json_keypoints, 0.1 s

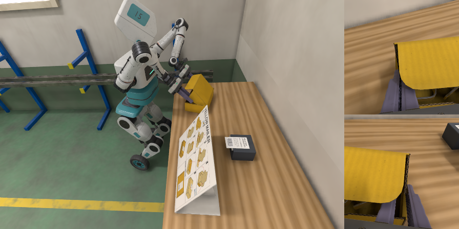R 458 -89 97, 77 -3 -64, -6 -100 -2, 18. L 467 120 105, 80 -2 -59, 0 -100 3, 2. Base. Camera 700 -1043 820, -29 70 -65, 94 33 -7
{"right": {"points": [365.8, -85.7, 173.0, 459.5, -70.4, 97.2, 457.3, -108.4, 96.4]}, "left": {"points": [371.0, 121.8, 176.4, 467.5, 108.9, 105.4, 467.5, 130.6, 104.8]}, "base": [0.0, 0.0, 0.000]}

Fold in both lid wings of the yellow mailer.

{"right": {"points": [366.0, -86.1, 178.9, 456.7, -71.2, 99.5, 454.5, -109.1, 98.9]}, "left": {"points": [374.8, 121.7, 172.9, 466.9, 110.5, 96.0, 466.8, 130.5, 95.6]}, "base": [0.0, -0.1, 0.000]}
